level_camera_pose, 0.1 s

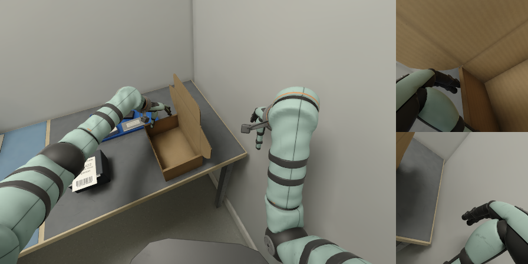R 167 410 332, 0 100 0, 7 0 100, 81, tips 13 -10 103, 18 89 104, 3 90 105. L -163 582 541, 0 100 0, -69 0 -72, 81, tips 13 11 103, 18 -89 104, 3 -90 105. Base. Camera 656, 0 78 63, 100 0 0
R542603333500600500507500600081t500500500i500500500m500500500 L459645385500600500431500428081t500500500i500500500m500500500 B500500500

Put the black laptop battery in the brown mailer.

R542602333500600500507500600081 L459642385500600500436500423081
